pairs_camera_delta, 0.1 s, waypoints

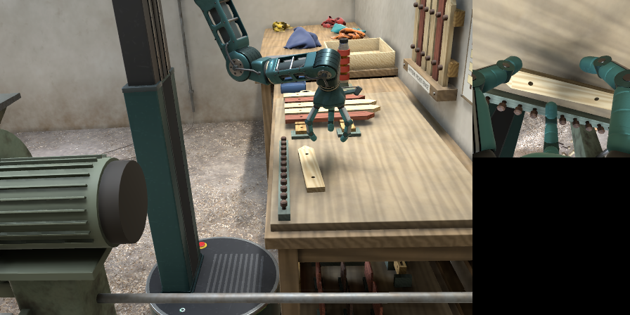R 281 -73 1363, 9 90 43, -27 43 -86, 81, tips 0 -49 153, 42 24 153, -42 24 153. Base. Camera 1401, -9 -91 -42

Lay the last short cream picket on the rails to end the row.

position x=-39 y=+29 z=-31 rotation rx=+0.5 ry=+9.8 rz=+4.9 thumb thumb_x=+0 thumb_y=+0 thumb_z=+0 index index_x=+0 index_y=+0 index_z=+0 middle middle_x=+0 middle_y=+0 middle_z=+0 | base forward=+0 left=+0 turn_left=+0.0
